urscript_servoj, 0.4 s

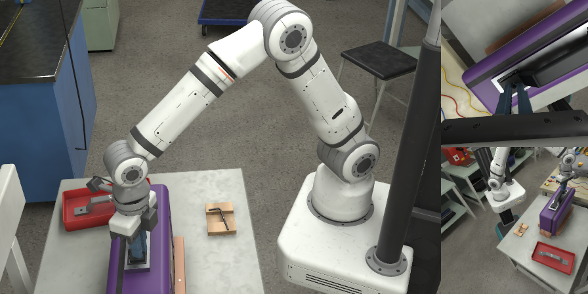R joints -49 25 103 0 52 -133, 401 391 973, 0 0 -100, 2 -100 0, 9. Torso joints 479. Base. Camera -68 1035 1793, 32 -74 -59, -92 -39 -2
servoj([-0.8519, 0.4417, 1.7928, 0.0038, 0.9112, -2.3165])
rq_move(234)
set_torso([0.479])
set_base([0.000, 0.000, 0.0000])

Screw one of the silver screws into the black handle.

servoj([-0.8522, 0.4443, 1.7890, 0.0054, 0.9115, -2.0471])
rq_move(255)
set_base([0.000, 0.000, -0.0005])
